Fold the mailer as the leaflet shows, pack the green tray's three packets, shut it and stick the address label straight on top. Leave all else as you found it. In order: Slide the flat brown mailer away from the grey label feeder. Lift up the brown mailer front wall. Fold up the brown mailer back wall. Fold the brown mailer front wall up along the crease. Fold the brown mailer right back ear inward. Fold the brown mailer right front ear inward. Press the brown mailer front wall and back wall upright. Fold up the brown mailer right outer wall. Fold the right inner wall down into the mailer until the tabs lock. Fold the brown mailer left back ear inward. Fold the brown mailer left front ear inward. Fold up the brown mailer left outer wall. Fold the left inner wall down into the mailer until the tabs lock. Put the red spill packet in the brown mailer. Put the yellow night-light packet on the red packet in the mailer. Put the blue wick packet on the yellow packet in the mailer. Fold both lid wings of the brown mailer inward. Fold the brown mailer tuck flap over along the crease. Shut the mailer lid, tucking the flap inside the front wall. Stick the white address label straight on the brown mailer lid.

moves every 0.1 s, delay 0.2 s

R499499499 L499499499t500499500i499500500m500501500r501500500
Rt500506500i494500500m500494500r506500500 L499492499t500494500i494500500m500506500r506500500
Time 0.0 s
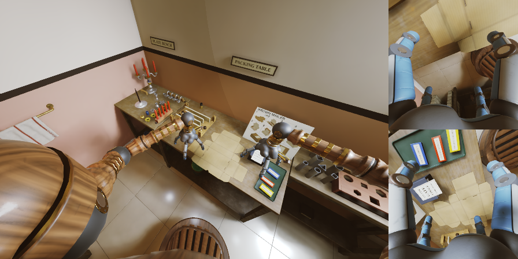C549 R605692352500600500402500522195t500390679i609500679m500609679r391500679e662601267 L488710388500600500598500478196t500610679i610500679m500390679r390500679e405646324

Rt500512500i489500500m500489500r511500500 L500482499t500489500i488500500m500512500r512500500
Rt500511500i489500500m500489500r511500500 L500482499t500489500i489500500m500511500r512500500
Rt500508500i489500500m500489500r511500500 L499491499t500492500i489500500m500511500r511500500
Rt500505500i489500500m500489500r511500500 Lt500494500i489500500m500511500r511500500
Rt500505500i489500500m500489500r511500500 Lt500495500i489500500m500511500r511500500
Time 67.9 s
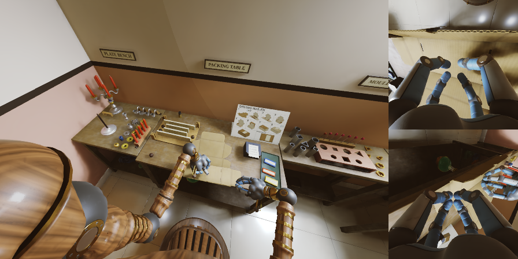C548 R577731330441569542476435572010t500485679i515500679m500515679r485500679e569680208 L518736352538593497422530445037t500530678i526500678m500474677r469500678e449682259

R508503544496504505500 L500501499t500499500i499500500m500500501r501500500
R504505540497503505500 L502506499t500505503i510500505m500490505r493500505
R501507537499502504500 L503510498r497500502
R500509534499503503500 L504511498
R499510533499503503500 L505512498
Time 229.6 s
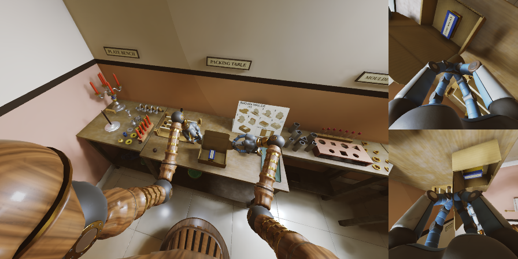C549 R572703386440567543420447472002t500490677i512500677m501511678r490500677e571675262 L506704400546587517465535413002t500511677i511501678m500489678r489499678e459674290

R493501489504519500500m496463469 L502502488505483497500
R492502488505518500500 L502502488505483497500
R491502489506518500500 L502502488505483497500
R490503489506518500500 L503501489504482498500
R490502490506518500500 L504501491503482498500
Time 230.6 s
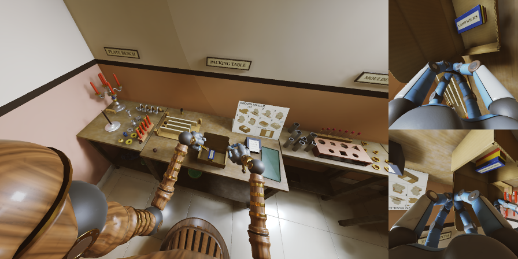C548 R565705379484558580418447522002t500489677i512500677m501511677r490500677e565682220 L509705393528580553528546416003t500511677i511501678m500489678r489499678e451681264

R482504496506512501500 L509504489506485496500
R485508492511507498500 L506508487511491495500
R489512488516502496500 L502511485515496495500
R491514486518500496500i465495473m495464470r537503470 L500513483518499495500
R492515487518499496500 L499513484518501495500
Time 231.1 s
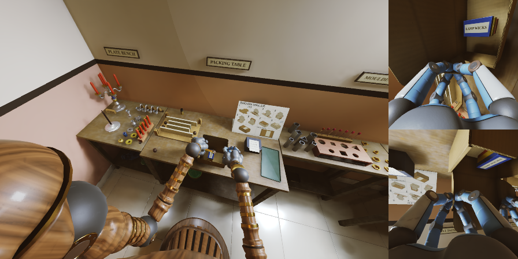C548 R560708376501544590423442529001t500490677i512501677m500510677r489499678e564681208 L512708388520569569550554432003t500511677i510500678m498489678r489500678e444682252

R494514490515499496500 L500512487515502496500
R495512493512499496500 L500511491512501497500i464496471m505539469
R496512495510499497500 L501510493510501498500
R496512495510499497500i465494472r538505469 L500510493510501498500
R496515493510499497500 L500513492511501498500
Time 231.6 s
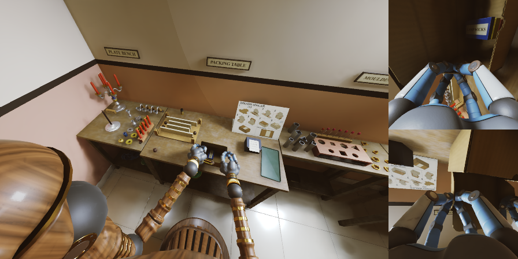C548 R559713371503518598420441513001t500490677i511501677m499511677r489498678e557679200 L511713384523547585554566448003t500511677i510499678m498488678r489500678e435681239

R495518492510499496500i464498471m501463469r538502468 L499516491511501498500t500475482i462501468m502540467r537501469
R496516494510499496500 L500514492510502498500e498498488
R498509497 L501507495506502499500
Ri464497470
R499502499500498499500
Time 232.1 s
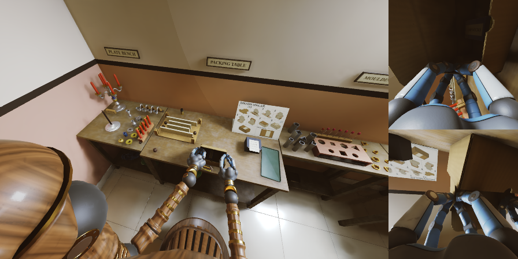C548 R558718369504500600418443503001t500490677i511502677m499511678r489497678e547678202 L511717381526532591557572459003t500511677i509499678m498488678r489499678e434679232

hold
hold
Lt500480487i471500478m502531478r530500478
Lt500493496i489500494m501511494r511500494
Lt500501500i501500500m500499500r499500500
hold
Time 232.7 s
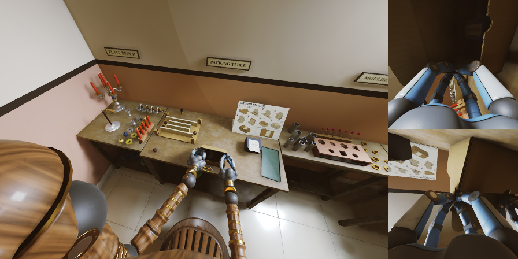C548 R558718368503500600418443502001t500490676i511502677m499511678r489497678e547678202 L511717381526531591557572459004t500511678i510500678m497488679r488499678e433679232

Lt500501499i501500499m501499499r499500499
Lt500502499i502500499m501499499r499501499
Lt500506500i507500500m502495500r496501500
L500500500t500514501i513500501m503488500r489501500
Lt500518501i518501501m504480499r481502500
